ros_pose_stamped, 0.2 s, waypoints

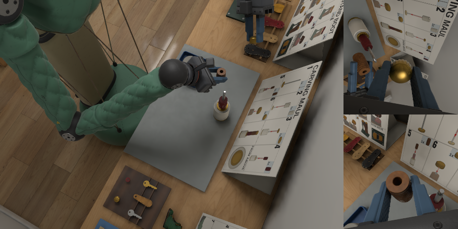R 656 -25 238, 51 59 -63, 75 -66 0, 31. L 717 79 350, 37 -60 -71, 75 -25 61, 31. Camera 808 -527 1213, -23 29 -93, 89 45 -8
right_pose: {position: {x: 0.6558, y: -0.0246, z: 0.2376}, orientation: {x: -0.821, y: -0.373, z: -0.394, w: 0.178}}
right_gripper: {position: 0.0305}
left_pose: {position: {x: 0.7168, y: 0.0795, z: 0.3501}, orientation: {x: 0.790, y: 0.478, z: 0.002, w: 0.383}}
left_gripper: {position: 0.0310}

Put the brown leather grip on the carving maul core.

right_pose: {position: {x: 0.6678, y: -0.0395, z: 0.2765}, orientation: {x: -0.816, y: -0.383, z: -0.391, w: 0.184}}
right_gripper: {position: 0.0003}
left_pose: {position: {x: 0.7163, y: 0.0788, z: 0.3510}, orientation: {x: 0.791, y: 0.478, z: 0.001, w: 0.382}}
left_gripper: {position: 0.0001}
